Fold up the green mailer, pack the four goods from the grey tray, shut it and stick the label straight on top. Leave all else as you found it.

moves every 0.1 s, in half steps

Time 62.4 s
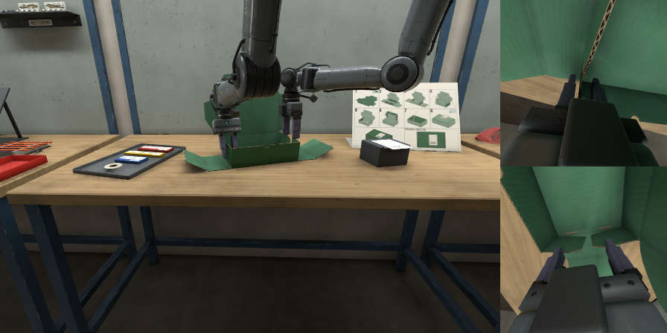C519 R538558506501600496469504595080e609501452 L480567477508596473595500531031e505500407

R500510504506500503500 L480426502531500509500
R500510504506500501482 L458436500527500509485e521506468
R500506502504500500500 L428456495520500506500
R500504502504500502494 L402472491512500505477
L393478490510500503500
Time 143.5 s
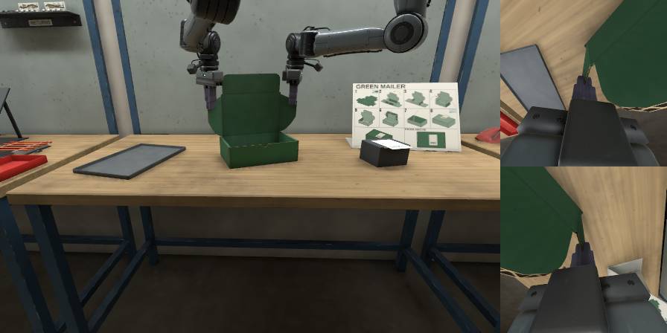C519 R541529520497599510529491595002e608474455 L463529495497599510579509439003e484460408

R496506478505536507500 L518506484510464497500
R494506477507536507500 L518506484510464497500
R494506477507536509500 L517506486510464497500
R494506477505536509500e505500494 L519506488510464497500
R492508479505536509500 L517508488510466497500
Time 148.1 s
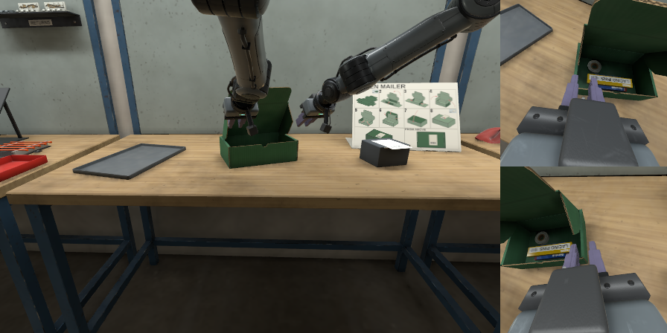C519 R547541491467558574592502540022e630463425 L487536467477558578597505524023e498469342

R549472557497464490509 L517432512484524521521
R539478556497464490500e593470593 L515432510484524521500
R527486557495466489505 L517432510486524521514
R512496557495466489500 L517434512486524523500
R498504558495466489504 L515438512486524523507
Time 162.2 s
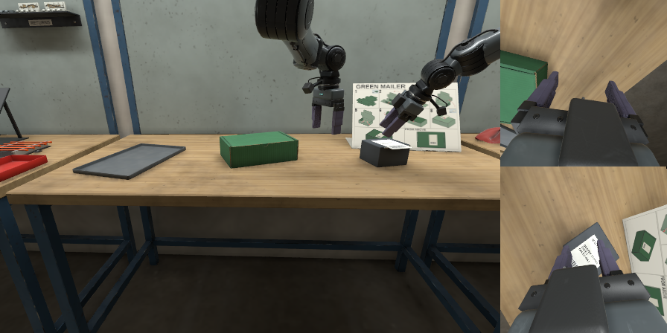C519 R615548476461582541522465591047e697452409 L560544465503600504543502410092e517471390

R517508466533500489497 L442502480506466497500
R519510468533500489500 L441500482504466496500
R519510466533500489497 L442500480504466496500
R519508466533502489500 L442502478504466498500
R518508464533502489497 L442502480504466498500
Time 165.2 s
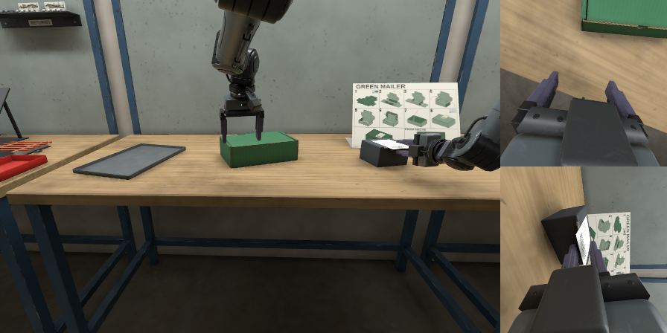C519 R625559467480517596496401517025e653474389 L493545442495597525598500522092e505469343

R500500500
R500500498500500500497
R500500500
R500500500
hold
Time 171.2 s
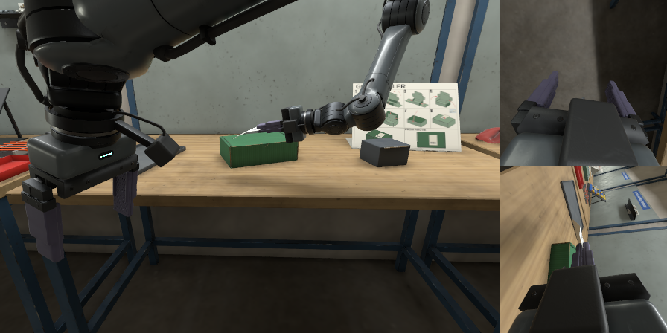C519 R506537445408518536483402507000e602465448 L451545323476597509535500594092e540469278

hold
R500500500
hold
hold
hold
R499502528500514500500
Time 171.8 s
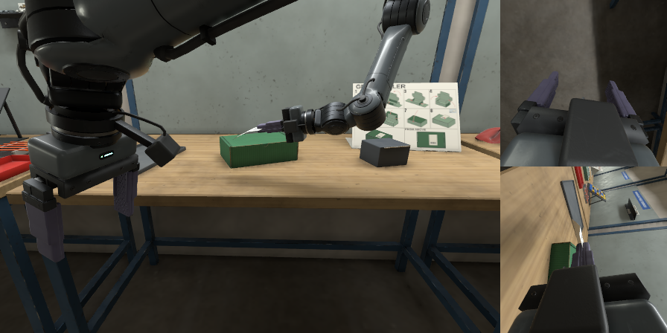C519 R506537446409518537483402507000e602465448 L451545323476597509535500594092e540469278

R501504554500528500500
R500504562500532500500
R500502564500532500500
R500502564500532500500e492514463
R502504564500532500500
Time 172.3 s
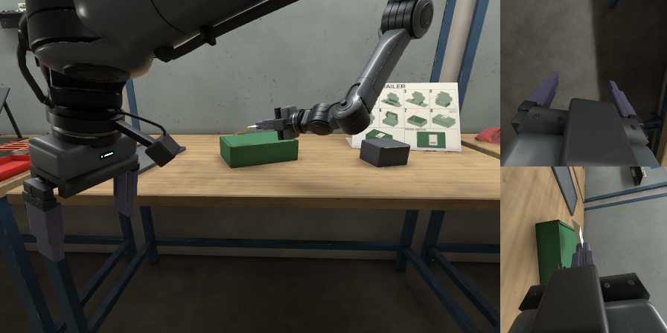C519 R506538464424518563487402511000e600468440 L451545323476597509535500594092e540469278

R504506561500532500500
R500502562500534500500e476516459
R500502562500534500500e472514461
R504506559500532498500
R504504561500532500500
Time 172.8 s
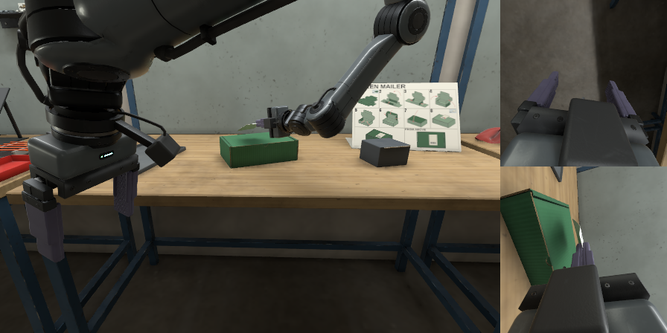C519 R507540481447518583490402515000e592472432 L451545323476597509535500594092e540469278

R502502560500532500500
R502504559500532500500
R505504555500530500500
R503502532500520500500
R501500510
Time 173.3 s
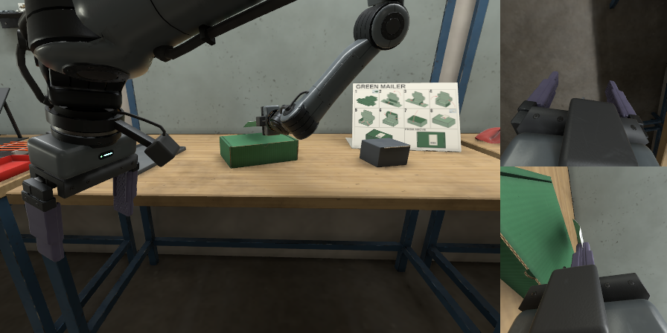C519 R507540493468517593495401516000e579474428 L451545323476597509535500594092e540469278

hold
hold
hold
hold
hold
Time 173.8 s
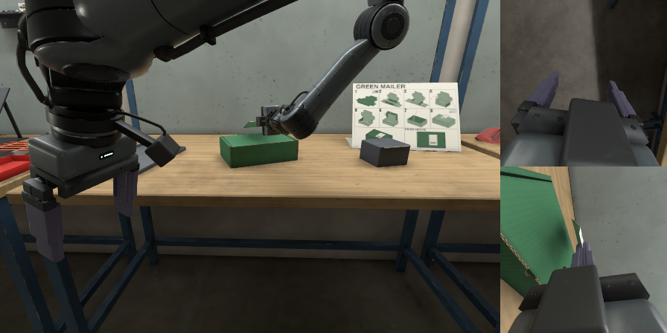C519 R508540493468517593495402516000e579474428 L451545323476597509535500594092e540469278

R500500502
hold
hold
hold
R500518498
R498538496
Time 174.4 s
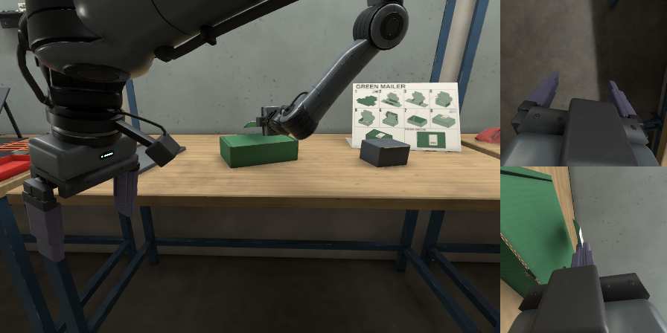C519 R508542494468517593494402516000e577474427 L451545323476597509535500594092e540469278

R496536496500502500500
R498526498
R502522498496500498500
R502522496492500497500
R505522492488500497500
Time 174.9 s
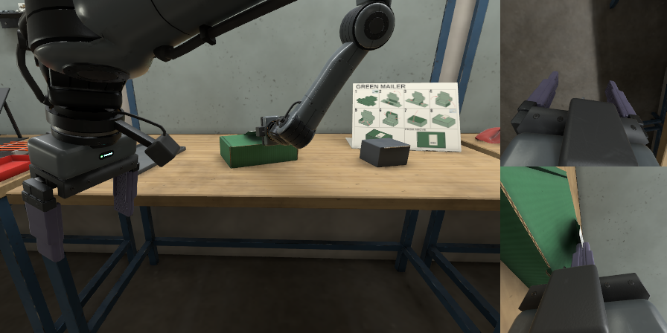C519 R508550493469520593493402519000e569474424 L451545323476597509535500594092e540469278

R503520488486500495500
R505518488486500495500
R503516492488500497510
R502510496492500497509
R500502500
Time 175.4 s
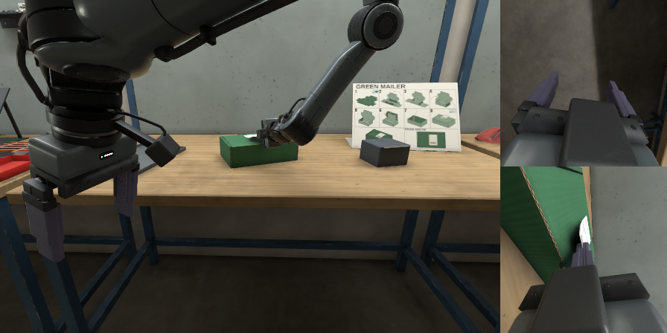C519 R508554490469531590490405529000e574474425 L451545323476597509535500594092e540469278

R500496500
hold
hold
R500498498
R506496484498500500500
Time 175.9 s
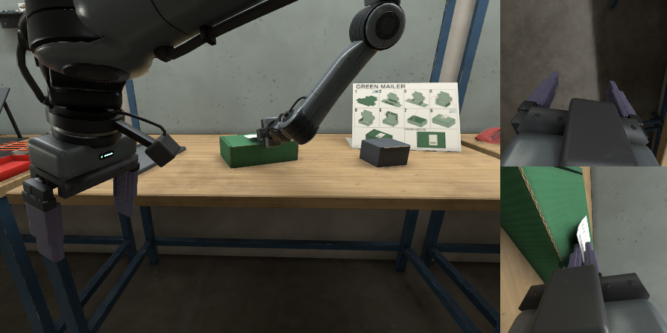C519 R508554490469531590490405530008e575474425 L451545323476597509535500594092e540469278

R511494471
R514494463496500498500
R509494465496500498500
R506494480498500500500
R503498494
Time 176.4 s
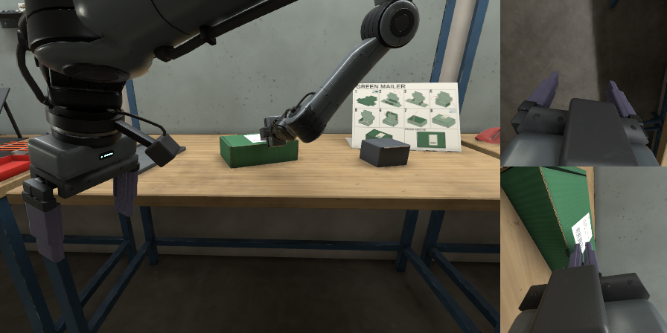C519 R511552482470534589489406532008e581474423 L451545323476597509535500594092e540469278

hold
hold
R497494510484500494507
R494486518471500491514
R496480524467500489500
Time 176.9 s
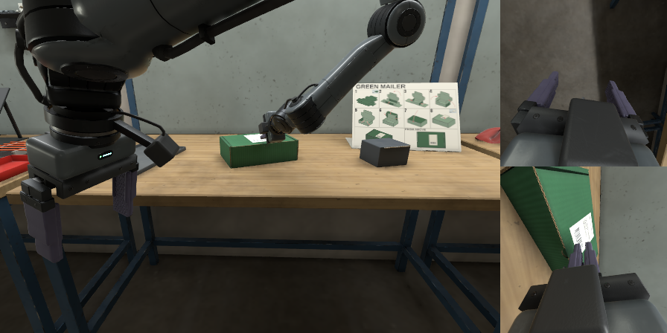C519 R511550484471545585486411542008e588473427 L451545323476597509535500594092e540469278

R492484519465500489522
R490488517465498489500
R492490517465498489508
R494496518465500489500
R492500517467500489508
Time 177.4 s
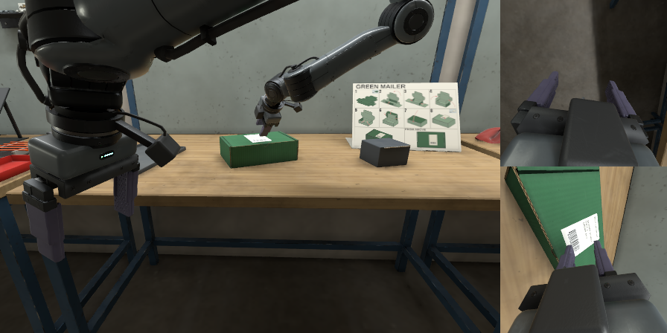C519 R509547489478573565476431569038e596470436 L451545323476597509535500594092e540469278

R492502517467500489500
R494504518465500489508
R494506518465500489500
R494510516465500489507
R497512514465500489500
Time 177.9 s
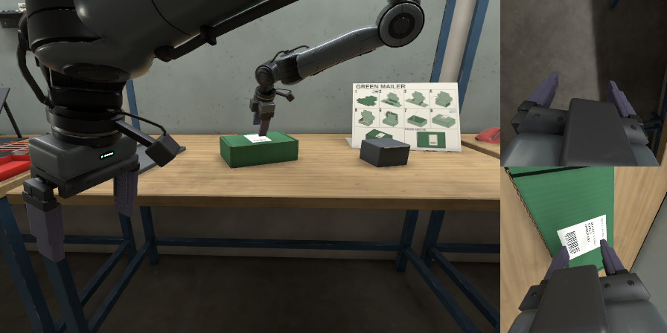C519 R507549494487592538471460587061e591472434 L451545323476597509535500594092e540469278

R497510514465498489508
R494508516465498489500
R492508515465500489508
R493508513467500489500
R495510512469500489500
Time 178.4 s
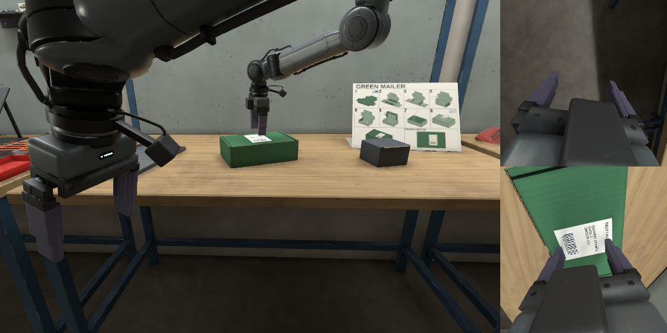C519 R506552498498600506467493594077e569474433 L451545323476597509535500594092e540469278

R497518508481500492500
R500528504
R502528498
R500518498500500500500
R498508502
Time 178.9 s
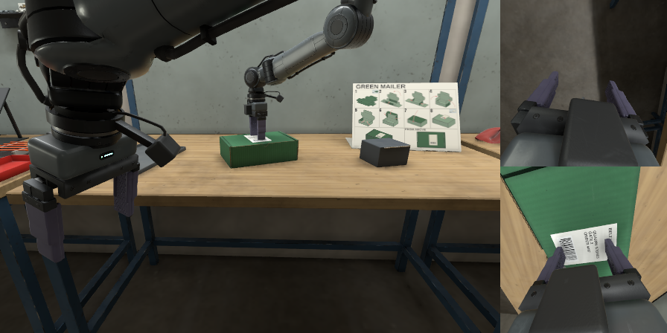C519 R505557499501600497467503594077e562472438 L451545323476597509535500594092e540469278

R500500502
R502488500
R502476500
R500482500
R500494498
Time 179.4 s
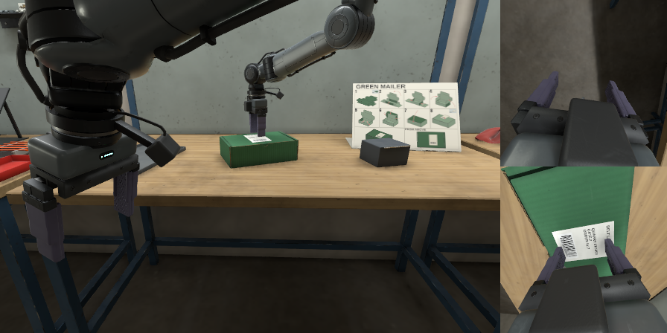C519 R505554499501600497467503594077e563473437 L451545323476597509535500594092e540469278

hold
R500500500500500500497
hold
hold
hold
R500500500500500500497
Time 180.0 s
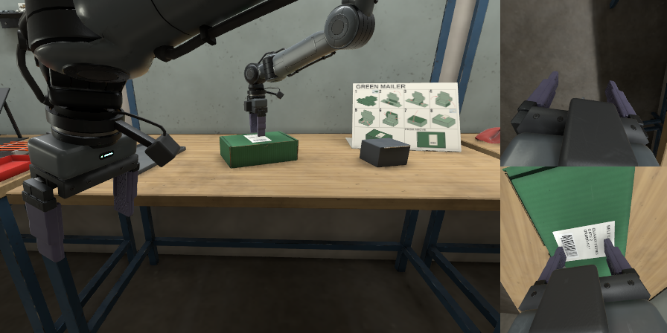C519 R505554499501600497467503594072e563473437 L451545323476597509535500594092e540469278

hold
R500500500500500500497
hold
R500500500500500500497
hold
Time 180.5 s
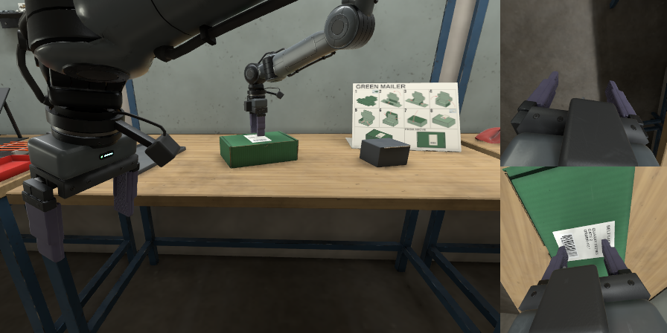C519 R505554499501600497467503594066e563473437 L451545323476597509535500594092e540469278

R500500500500500500497
hold
R500500500500500500497
hold
R500500500500500500497
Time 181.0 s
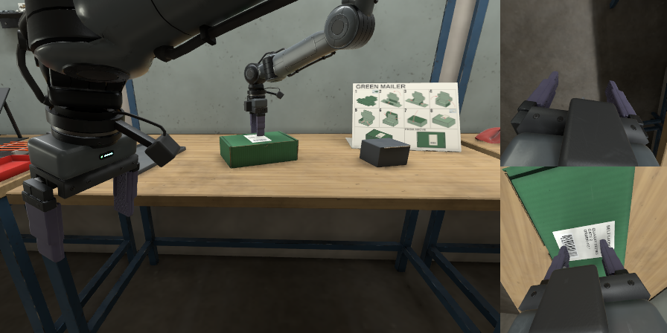C519 R505554499501600497467503594057e563473437 L451545323476597509535500594092e540469278

hold
R500500500500500500497
hold
R500500500500500500497
hold
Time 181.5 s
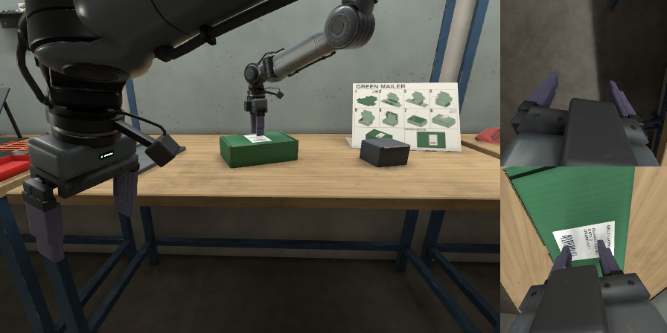C519 R505554499501600497467503594051e563473437 L451545323476597509535500594092e540469278

R500500500500500500497
hold
R500500500500500500497
hold
R500500500500500500497
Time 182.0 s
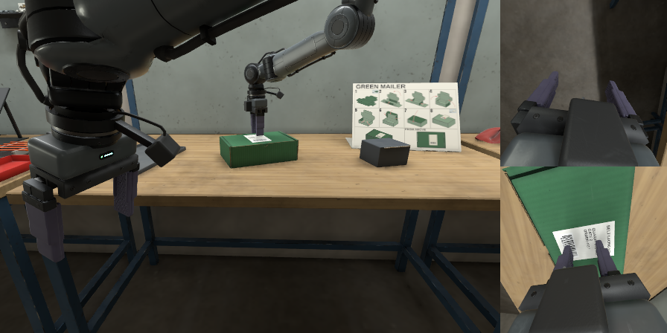C519 R505554499501600497467503594042e563473437 L451545323476597509535500594092e540469278

hold
R500500500500500500497
hold
R500500500500500500497
hold
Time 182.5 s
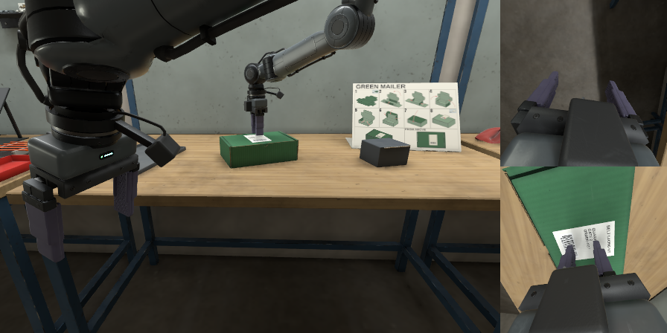C519 R505554499501600497467503594036e563473437 L451545323476597509535500594092e540469278

R500500500500500500497
hold
R500500500500500500497
hold
R500500500500500500497
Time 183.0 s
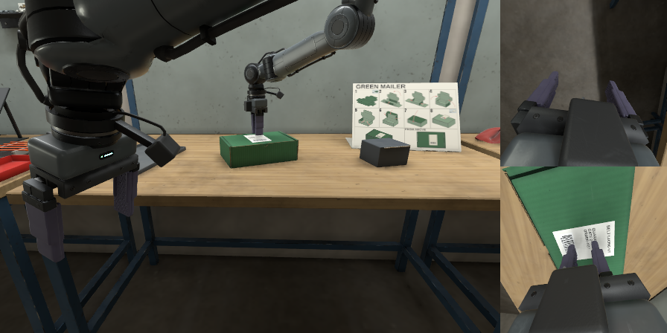C519 R505554499501600497467503594027e563473437 L451545323476597509535500594092e540469278

hold
R500502500
R500510500
R500516500
R500516500
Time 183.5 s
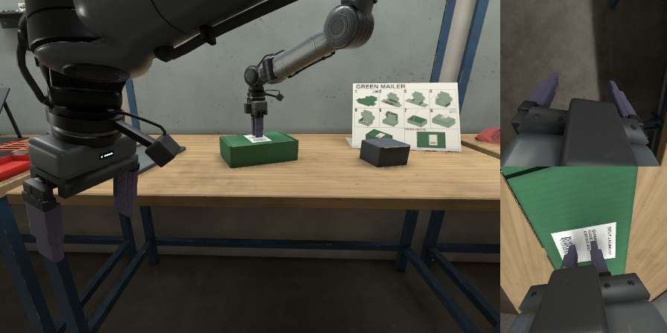C519 R505556499501600497467503594027e563472438 L451545323476597509535500594092e540469278

R500512500
R500506500
R500496500500500500519
R504462500
R514430501500500500529
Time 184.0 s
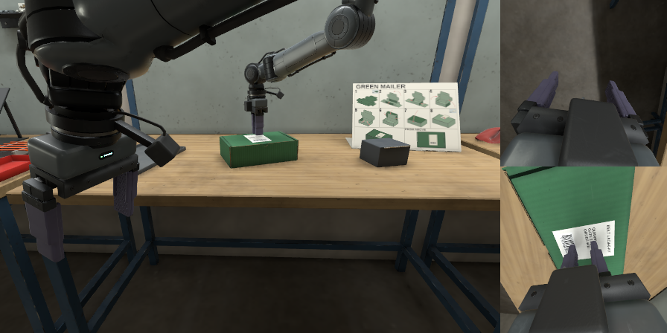C519 R506552499501600497467503594027e563473437 L451545323476597509535500594092e540469278

R546432502
R580452502500500500536
R598470502
R602476504498500500521
R602478504
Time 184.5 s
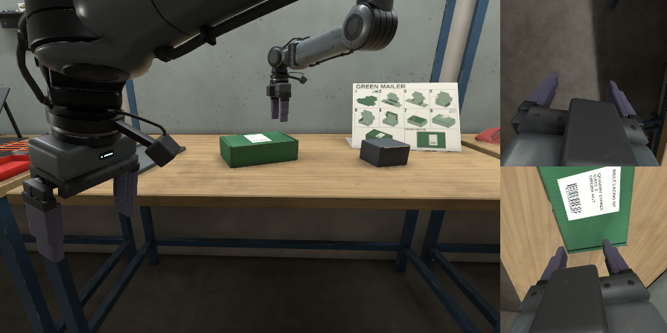C519 R529540500500600497467503594069e570475425 L451545323476597509535500594092e540469278

R596480503
R560488502500500498500
hold
R500500500
hold
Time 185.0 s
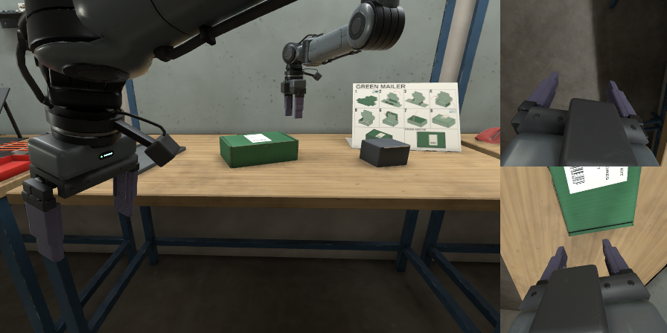C519 R539538500501600497467503594069e572475420 L451545323476597509535500594092e540469278

hold
R500500500
hold
hold
hold
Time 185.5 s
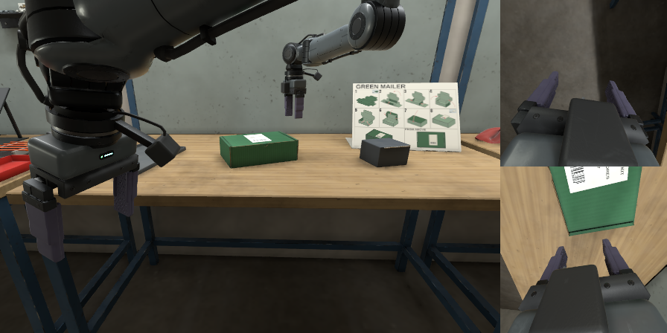C519 R539538500501600497467503594069e572475420 L451545323476597509535500594092e540469278

hold
hold
hold
hold
hold
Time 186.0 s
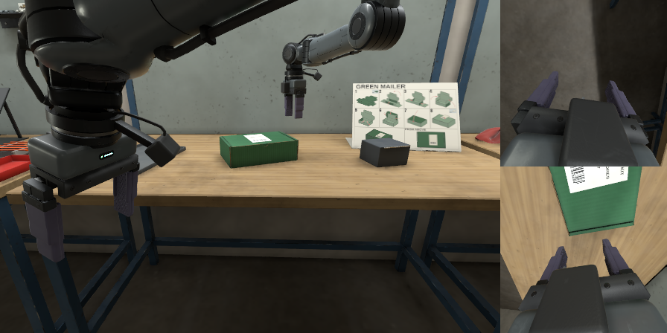C519 R539538500501600497467503594069e572475420 L451545323476597509535500594092e540469278

done
